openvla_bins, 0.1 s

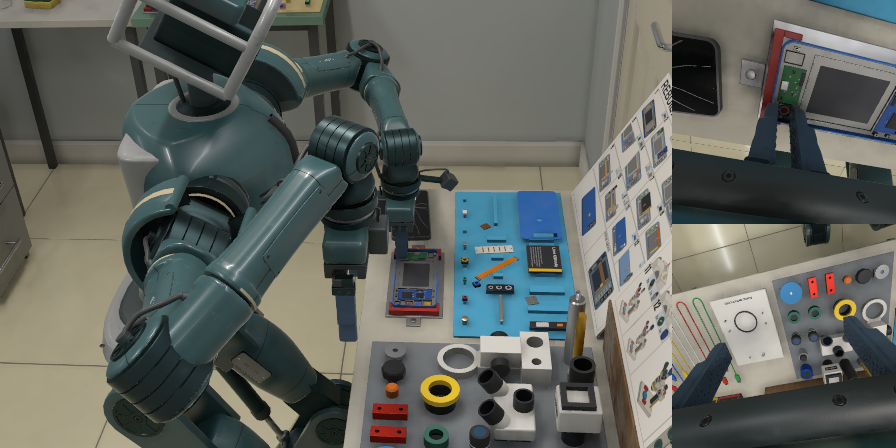R 20 89 1155, 6 82 57, 11 -58 81, 110. L 119 43 1728, 5 82 57, -12 57 -81, 13. Base. Camera 1061, -6 -82 -57

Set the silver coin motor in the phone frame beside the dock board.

128 128 128 128 128 128 255 128 128 128 128 128 127 31 128 128 128
